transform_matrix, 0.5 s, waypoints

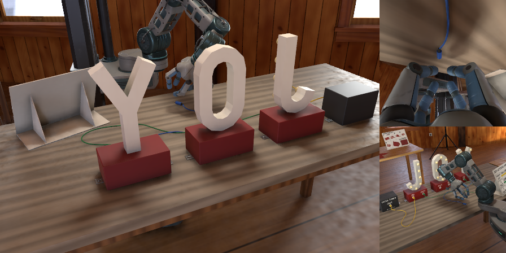R 220 -357 79, -45 46 -76, -88 -10 47, 35, tips 0 -27 158, 27 0 158, 0 27 157, -27 0 157. Base. Camera 58 -1667 599, 14 87 -47, 98 -17 -3
matrix: -0.139 -0.880 -0.455 0.220 -0.884 -0.097 0.458 -0.357 -0.447 0.466 -0.764 0.079; gripper: 0.035; thumb: 0.000 -0.027 0.158; index: 0.027 0.000 0.158; middle: 0.000 0.027 0.157; ring: -0.027 0.000 0.157
base: 0.000 0.000 0.000

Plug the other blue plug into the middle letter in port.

matrix: -0.174 -0.884 -0.435 0.227 -0.867 -0.072 0.493 -0.353 -0.466 0.463 -0.754 0.080; index: 0.027 0.000 0.157
